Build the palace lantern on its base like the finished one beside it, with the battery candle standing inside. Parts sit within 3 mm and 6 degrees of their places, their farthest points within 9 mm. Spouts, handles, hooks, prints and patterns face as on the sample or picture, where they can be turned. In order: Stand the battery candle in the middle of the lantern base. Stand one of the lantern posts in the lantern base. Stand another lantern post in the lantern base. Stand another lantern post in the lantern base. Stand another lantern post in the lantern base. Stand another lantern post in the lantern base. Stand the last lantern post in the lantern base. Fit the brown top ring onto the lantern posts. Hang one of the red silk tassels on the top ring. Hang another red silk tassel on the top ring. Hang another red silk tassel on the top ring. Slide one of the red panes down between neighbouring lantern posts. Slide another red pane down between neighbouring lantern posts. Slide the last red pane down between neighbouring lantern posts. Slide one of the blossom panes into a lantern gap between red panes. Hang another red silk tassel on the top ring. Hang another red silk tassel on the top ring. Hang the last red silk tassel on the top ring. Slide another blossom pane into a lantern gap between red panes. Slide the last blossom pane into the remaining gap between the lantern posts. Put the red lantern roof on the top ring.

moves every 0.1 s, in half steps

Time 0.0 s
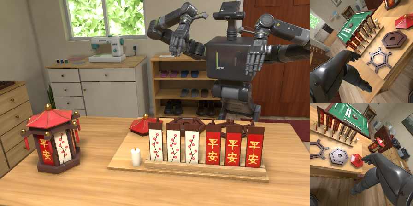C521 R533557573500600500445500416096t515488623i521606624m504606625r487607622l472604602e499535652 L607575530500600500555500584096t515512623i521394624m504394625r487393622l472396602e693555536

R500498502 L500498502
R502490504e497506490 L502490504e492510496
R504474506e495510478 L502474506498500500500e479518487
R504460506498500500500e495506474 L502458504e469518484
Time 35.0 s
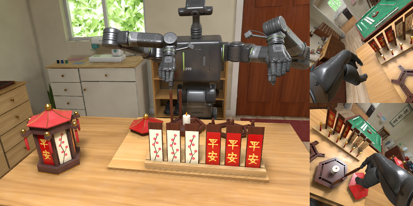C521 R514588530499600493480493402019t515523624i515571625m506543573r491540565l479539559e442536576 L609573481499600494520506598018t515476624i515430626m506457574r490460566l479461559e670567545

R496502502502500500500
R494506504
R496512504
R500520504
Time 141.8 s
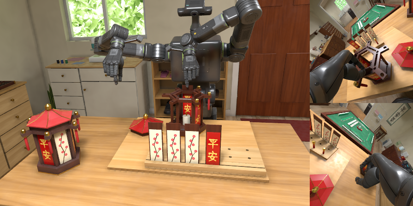C521 R454573513498600494480494402019t515523624i515571626m507543574r490540566l478539560e423549606 L533590535500599489509511599000t515462624i516448626m506456563r490457556l478458551e603509542

L502496498
hold
hold
hold
L502498502498502500500
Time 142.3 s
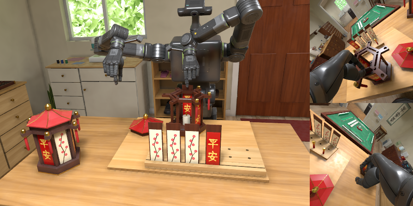C521 R454574513498600494480494402019t515523624i515571626m507543574r490540566l478539560e423549606 L533590534499599489509511599000t515462624i516448626m506456563r490457556l478458551e604509542

L502496502
hold
hold
hold
L502504502
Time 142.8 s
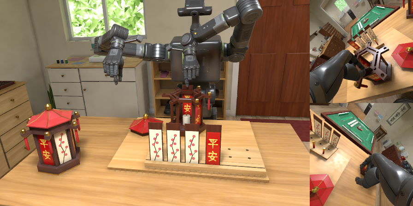C521 R454574513498600494480494402019t515523624i515571626m507543574r490540566l478539560e423549606 L533589535499599488509512599000t515462624i516448626m506456563r490457556l478458551e604509542

L502508502498500500500
L502512502
L504510502e492498504
L504506502
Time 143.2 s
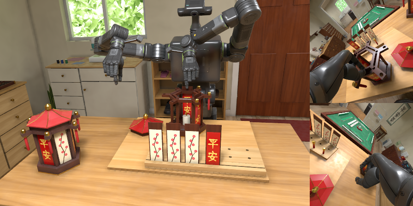C521 R454574513498600494480494402019t515523624i515571626m507543574r490540566l478539560e423549606 L533592535499599487510513599000t515462624i516448626m506456563r490457556l478458551e602510542

hold
hold
L502500502t502494498i501506498
Lt501500500i500501500
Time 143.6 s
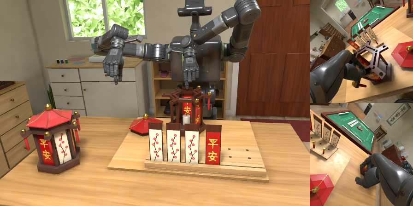C521 R454573513498600494480494402019t515523624i515571626m507543574r490540566l478539560e423549606 L533592535499599487509513599000t515462624i516447626m506456563r490457556l478458551e602509543

Lt500501500i500499500
Lt500501500i500498500
L502496500t500502500i500498500
L502492500t500503500i499497500
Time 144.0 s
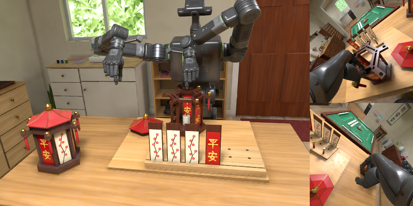C521 R454574513498600494480494402019t515523624i515571626m507543574r490540566l478539560e423549606 L533592535499599487510513599000t515464624i516445626m506455563r490457556l478458551e602509542

L504474500t500508500i499490500m500501504r500500503l501502502
L504458496i499490500r500501503l501503503
L508452468t500504500m500501507r500502507l500502505
L509462436m500500505r500501504
